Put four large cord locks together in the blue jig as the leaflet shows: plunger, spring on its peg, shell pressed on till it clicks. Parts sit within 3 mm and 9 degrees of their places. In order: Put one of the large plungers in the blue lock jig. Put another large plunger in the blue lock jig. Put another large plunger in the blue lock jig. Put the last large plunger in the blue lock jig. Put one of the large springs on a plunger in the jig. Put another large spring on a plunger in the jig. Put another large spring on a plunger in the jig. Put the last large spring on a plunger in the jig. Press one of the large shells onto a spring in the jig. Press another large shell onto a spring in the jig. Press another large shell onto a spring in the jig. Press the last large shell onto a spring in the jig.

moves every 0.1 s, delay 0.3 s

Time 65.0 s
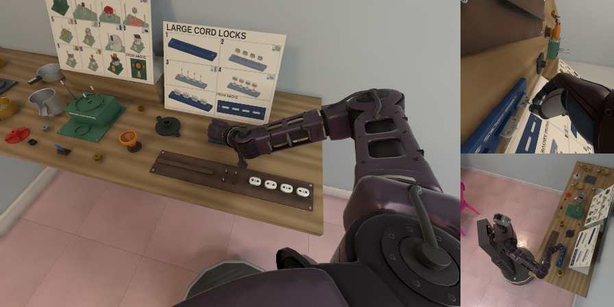C555 R493627365509560579401495515000t513533604i513548605m505537561r492534554l482533548e570568320 E478554

R499502499
hold
hold
R500499499
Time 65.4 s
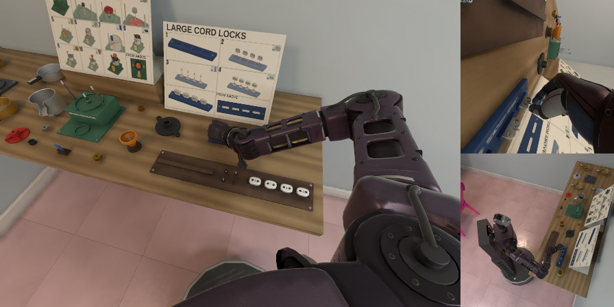C555 R493628365509560579401495515000t513533604i513548605m505537561r492534554l482533548e570568320 E478554

hold
Rt500501500
Rt500499500i500501500
Rt500496500i500504500
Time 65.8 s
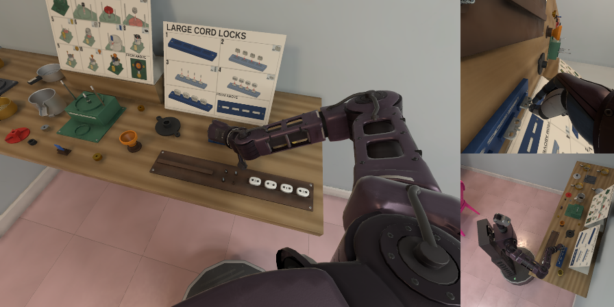C555 R493628365509560579401495515000t513533604i513548605m505537561r492534554l482533548e570568320 E478554

hold
Rt500496500
Rt500497500m500500501r500500501l500500501
hold
